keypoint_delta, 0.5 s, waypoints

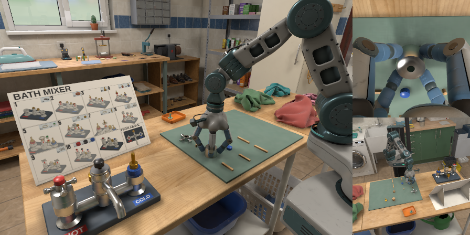R 139 440 693, 0 100 0, 16 0 99, 44, tips 0 -31 157, 31 0 157, 0 32 157, -33 0 157. Base. Camera 478, 1 41 91, 100 -2 0

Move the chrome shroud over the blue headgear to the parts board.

R497457498497500490502500510t500494500i507500500m500505500r495500500
